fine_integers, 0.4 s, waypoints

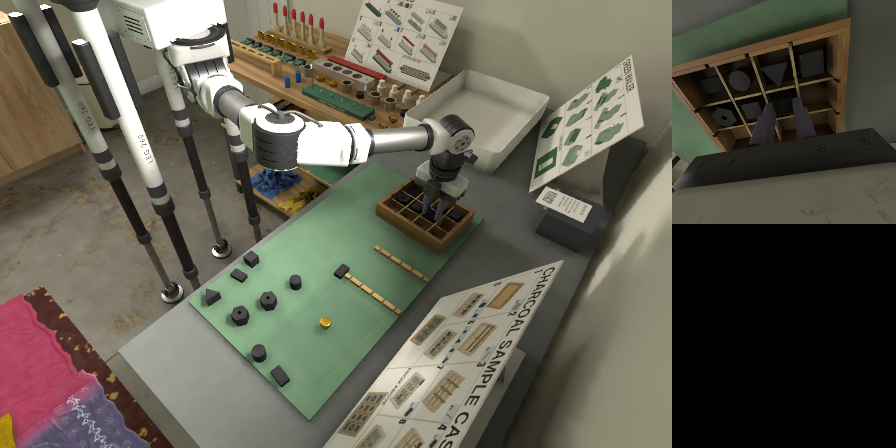R 815 148 853, 0 0 -100, 99 -16 0, 25. Base. Camera 995 -563 1526, -38 58 -72, 82 56 2
81467,14811,85287,23920,20313,50,2463,0,0,0

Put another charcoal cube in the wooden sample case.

81488,14828,84892,23954,20337,46,2296,-16,3,-1
